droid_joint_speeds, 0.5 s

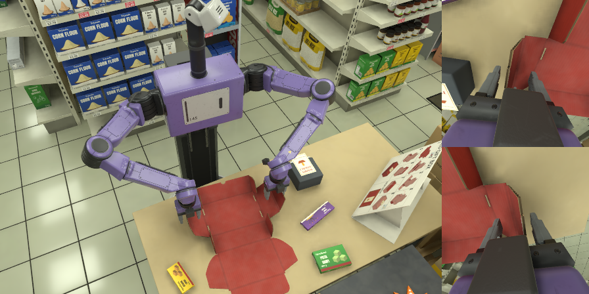R joints 106 47 51 116 -72 -72 89, 427 -189 879, 0 -1 -100, -5 -100 1, 62. L joints 103 45 54 111 -70 -74 81, 449 186 879, -1 1 -100, -5 -100 -1, 62. Torso joints 796. Base. Camera 1141 -296 2181, -60 21 -77, 35 94 -1

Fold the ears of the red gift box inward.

[-0.11, -0.30, 0.18, -0.79, 0.72, -0.32, -0.54, 0.39, -0.13, -0.36, 0.19, -0.83, 0.67, -0.37, -0.45, 0.38, 0.001, 0.000, 0.000, 0.000]
